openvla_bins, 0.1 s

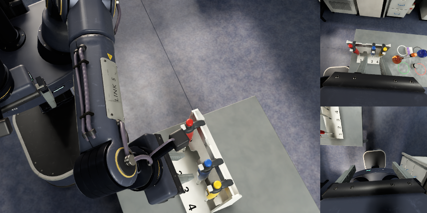R -270 16 671, 0 39 92, -87 44 -19, 110. L 43 118 665, 53 13 83, 37 85 -37, 35. Camera 1003, 0 -40 -92

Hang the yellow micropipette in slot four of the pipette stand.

done
